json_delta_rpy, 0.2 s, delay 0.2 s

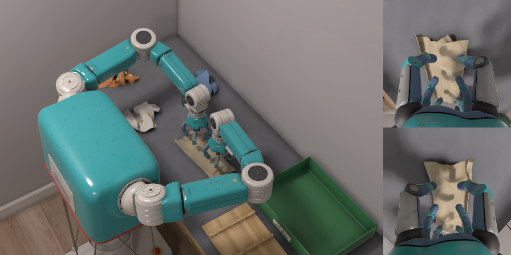R 433 -106 53, 0 1 -100, -71 70 1, 56, tips 0 -35 124, 35 0 123, 0 35 123, -35 0 123. L 426 28 54, 0 -1 -100, 71 71 -1, 56, tips 0 34 124, 34 0 123, 0 -35 123, -35 0 123. Base. Camera -270 -937 1484, 37 53 -76, 83 -55 2

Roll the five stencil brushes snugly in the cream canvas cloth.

{"right": {"position": {"x": -6.4, "y": -2.6, "z": -1.1}, "grip": 0.23, "thumb": {"thumb_x": 0.0, "thumb_y": 2.8, "thumb_z": -3.0}, "index": {"index_x": -5.1, "index_y": 0.0, "index_z": -2.9}, "middle": {"middle_x": 0.0, "middle_y": -4.1, "middle_z": -2.9}, "ring": {"ring_x": 5.2, "ring_y": 0.0, "ring_z": -2.9}}, "left": {"position": {"x": -7.4, "y": 3.0, "z": -1.1}, "grip": 0.26, "thumb": {"thumb_x": 0.0, "thumb_y": -0.3, "thumb_z": 0.1}, "index": {"index_x": -0.1, "index_y": 0.0, "index_z": 0.1}, "middle": {"middle_x": 0.0, "middle_y": 0.1, "middle_z": 0.1}, "ring": {"ring_x": 1.1, "ring_y": 0.0, "ring_z": 0.1}}}
